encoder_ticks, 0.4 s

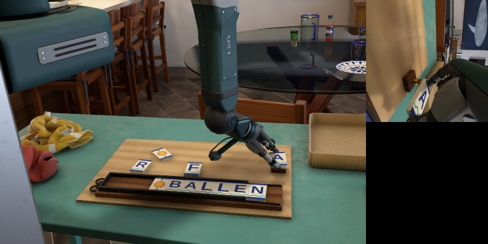R joints 10 90 90 -54 -57, 600 -114 74, 37 -57 -73, 85 53 1, 44, tips 16 6 124, 15 87 125, 7 44 68. Torso joints 943. Base. Camera -256 -573 590, 68 62 -39, 65 -76 -7
2160,3069,3070,1432,1403,44,16,6,124,15,87,125,7,44,68,943,0,0,2048

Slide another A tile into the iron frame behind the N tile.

2243,3069,3173,1348,1423,30,15,11,124,15,82,126,7,44,68,943,0,0,2048
